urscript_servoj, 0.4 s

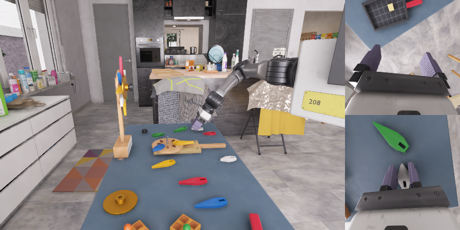R joints 93 122 -125 136 -150 53 71, 232 -546 782, 45 -31 -83, -57 -82 0, 28. L joints 87 54 -63 110 -79 95 -10, 487 235 1048, 10 -30 -95, -93 -37 2, 94. Torso joints 223. Base. Camera 857 248 1159, -49 -82 -30, -85 52 -1
servoj([1.6145, 2.1358, -2.1797, 2.3809, -2.6127, 0.9273, 1.2356]) # right
rq_move(179) # right
servoj([1.5124, 0.9425, -1.1045, 1.9271, -1.3759, 1.6619, -0.1728]) # left
rq_move(0) # left
set_torso([0.223])
set_base([0.000, 0.000, 0.0000])

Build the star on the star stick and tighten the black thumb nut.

servoj([1.6973, 1.9464, -2.0949, 2.3888, -2.5021, 1.1938, 1.4346]) # right
rq_move(255) # right
servoj([1.5129, 0.9419, -1.1046, 1.9260, -1.3761, 1.6622, -0.1734]) # left
set_base([0.000, 0.000, 0.0001])
